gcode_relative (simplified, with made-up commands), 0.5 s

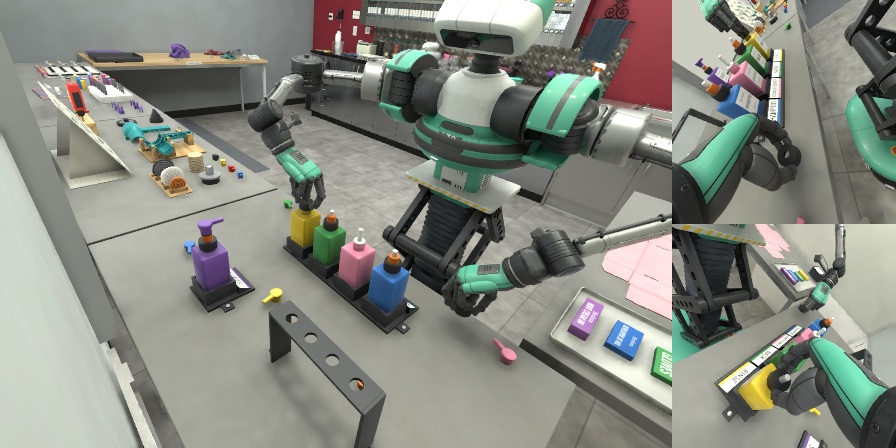R 432 -176 160, -3 -2 -100, -34 94 -1, 28, tips 15 24 124, 24 68 125, 7 68 125, -10 43 56, -22 42 51. L 323 237 54, 0 0 -100, -35 94 0, 28, tips 15 -25 124, 24 -69 125, 7 -67 125, -9 -40 61, -21 -39 55. Base. Camera 901 392 561, -61 -59 -53, -73 68 8

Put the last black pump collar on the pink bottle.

T1 G91 G1 X0.0 Y0.0 Z0.0 A0.0 B0.0 C0.0 S13.2
T2 G91 G1 X59.3 Y-41.8 Z120.1 A0.2 B0.1 C28.4 S12.7
T2 M100 (ring) 0.0 -0.7 -4.1
T2 M100 (little) -0.8 -1.0 -2.7
